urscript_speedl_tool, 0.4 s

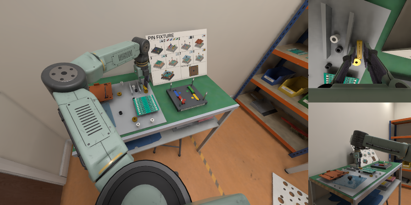R -64 472 570, 0 100 1, 84 -1 55, 22. Base. Camera 503, 0 74 67, 100 0 0

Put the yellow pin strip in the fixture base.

speedl(in_tool([0.001, 0.001, 0.000, 0.00, 0.00, 0.00]), a=5)
rq_move(255)
set_base([0.000, 0.000, 0.000])
